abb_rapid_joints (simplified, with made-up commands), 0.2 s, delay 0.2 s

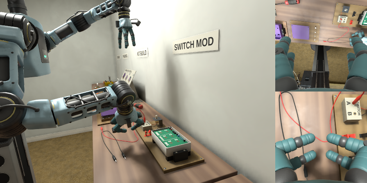R joints -9 36 1 106 67 -78 14, 413 -245 73, 19 55 -81, 98 -17 12, 18, tips 19 -17 109, 19 17 109, -19 17 109, -19 -17 109. L joints 119 2 -102 55 -60 98 -38, 519 -5 437, 0 0 -100, 0 -100 0, 112, tips 19 66 131, 19 -66 131, -19 -66 131, -19 66 131. Torso joints 826. Base. Camera 235 -852 361, 35 91 -21, 92 -37 -7
T_ROB_R: MoveAbsJ [-8.8,35.7,0.8,106.2,67.3,-78.0,14.2], v10, fine, tool0;
T_ROB_R: g_MoveTo 17.5;
T_ROB_R: Set_thumb [18.6,-17.1,109.2];
T_ROB_R: Set_index [18.6,16.6,108.9];
T_ROB_R: Set_middle [-18.6,16.6,109.0];
T_ROB_R: Set_ring [-18.6,-16.9,108.9];
T_ROB_L: MoveAbsJ [119.1,1.8,-102.4,54.9,-59.9,98.0,-38.0], v10, fine, tool0;
T_ROB_L: g_MoveTo 111.7;
T_ROB_L: Set_thumb [18.6,66.1,131.0];
T_ROB_L: Set_index [18.6,-66.1,131.0];
T_ROB_L: Set_middle [-18.6,-66.1,131.0];
T_ROB_L: Set_ring [-18.6,66.1,131.0];
Set_torso [825.6];
Set_base [0.0,0.0,0.0];

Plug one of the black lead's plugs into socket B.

T_ROB_R: MoveAbsJ [-4.4,43.2,-12.6,114.1,48.2,-89.4,26.4], v300, fine, tool0;
T_ROB_R: g_MoveTo 17.9;
T_ROB_R: Set_thumb [18.6,-17.3,109.3];
T_ROB_R: Set_index [18.6,16.4,109.3];
T_ROB_R: Set_middle [-18.6,16.5,109.1];
T_ROB_R: Set_ring [-18.6,-16.9,109.0];
